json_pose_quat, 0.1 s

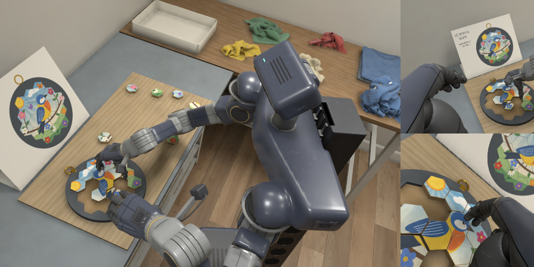R 507 -109 72, -1 0 -100, 93 -37 -1, 82, tips 15 -2 125, 24 95 125, 6 95 126, -10 40 63, -21 39 58. L 377 216 385, -2 -50 -86, -89 41 -21, 96, tips 15 12 123, 21 -106 124, 4 -106 125, -13 -107 122, -28 -104 102. Base. Camera 345 646 1122, -11 -67 -73, -99 2 13
{"right": {"position": [0.507, -0.109, 0.072], "rotation": [0.000, -0.828, -0.561, 0.004], "gripper": 0.082, "thumb": [0.015, -0.002, 0.125], "index": [0.024, 0.095, 0.125], "middle": [0.006, 0.095, 0.126], "ring": [-0.010, 0.040, 0.063], "little": [-0.021, 0.039, 0.058]}, "left": {"position": [0.377, 0.216, 0.385], "rotation": [0.144, 0.499, -0.827, 0.217], "gripper": 0.096, "thumb": [0.015, 0.012, 0.123], "index": [0.021, -0.106, 0.124], "middle": [0.004, -0.106, 0.125], "ring": [-0.013, -0.107, 0.122], "little": [-0.028, -0.104, 0.102]}, "base": [0.000, 0.000, 0.000]}

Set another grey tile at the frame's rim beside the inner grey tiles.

{"right": {"position": [0.482, -0.152, 0.073], "rotation": [0.000, -0.730, -0.684, 0.005], "thumb": [0.015, -0.001, 0.125], "ring": [-0.010, 0.040, 0.065], "little": [-0.021, 0.039, 0.059]}, "left": {"position": [0.377, 0.217, 0.385], "rotation": [0.143, 0.499, -0.827, 0.215]}}
